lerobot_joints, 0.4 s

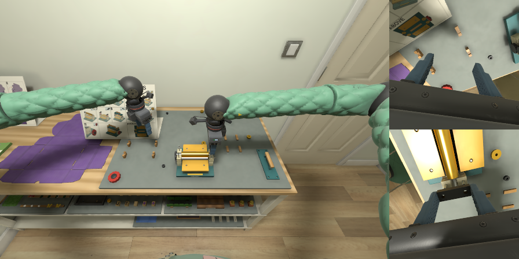R joints 86 41 -98 129 -99 83 -2, 561 -75 148, 0 0 -100, 100 0 0, 57. L joints 82 57 -88 121 83 -88 23, 652 240 170, 0 0 -100, -67 -74 0, 72. Torso joints 704. Base. Camera 145 2 666, 71 0 -71, 0 -100 0
{"right_j1.pos": 86.4, "right_j2.pos": 41.2, "right_j3.pos": -98.1, "right_j4.pos": 129.0, "right_j5.pos": -99.4, "right_j6.pos": 83.4, "right_j7.pos": -1.6, "right_grip.pos": 52, "left_j1.pos": 81.7, "left_j2.pos": 56.7, "left_j3.pos": -88.4, "left_j4.pos": 121.3, "left_j5.pos": 82.8, "left_j6.pos": -87.6, "left_j7.pos": 22.8, "left_grip.pos": 66, "t1.pos": 704.4, "forward.pos": 0.0, "left.pos": 0.0, "turn_left.pos": 0.0}

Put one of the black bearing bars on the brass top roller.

{"right_j1.pos": 85.8, "right_j2.pos": 41.3, "right_j3.pos": -98.5, "right_j4.pos": 128.9, "right_j5.pos": -100.2, "right_j6.pos": 83.0, "right_j7.pos": -1.7, "right_grip.pos": 39, "left_j1.pos": 81.7, "left_j2.pos": 56.7, "left_j3.pos": -88.4, "left_j4.pos": 121.3, "left_j5.pos": 82.8, "left_j6.pos": -87.6, "left_j7.pos": 22.8, "left_grip.pos": 66, "t1.pos": 704.4, "forward.pos": 0.0, "left.pos": 0.0, "turn_left.pos": 0.0}
